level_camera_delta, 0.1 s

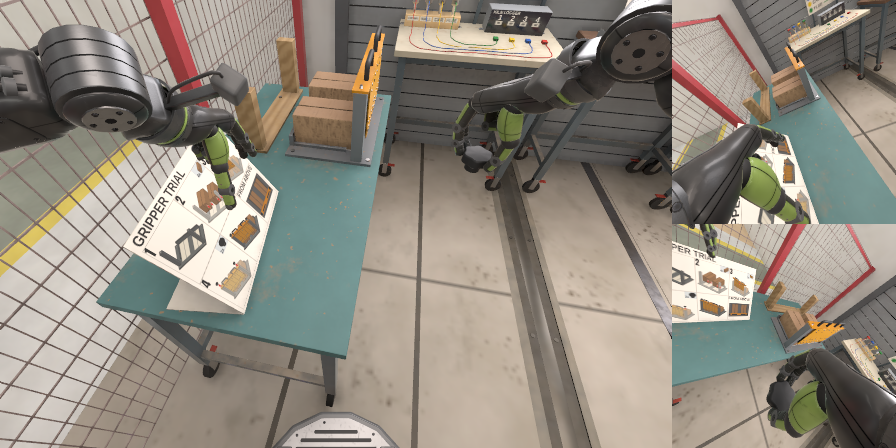R 223 289 386, 1 100 0, -50 0 87, 37, tips 15 19 124, 24 71 125, 6 73 125, -10 43 56, -22 42 51. L -151 304 356, 16 99 0, -1 1 -100, 96, tips 15 12 123, 24 -106 124, 7 -106 126, -10 -40 66, -21 -39 60. Base. Head 0 50. Camera 683, 0 77 64, 100 0 0

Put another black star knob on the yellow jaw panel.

R500500500500500500485t501518497i499492498m500490497r500499500l500500500 L500500500t500499500i500501500m500500500r500500501l500500500 B501514478
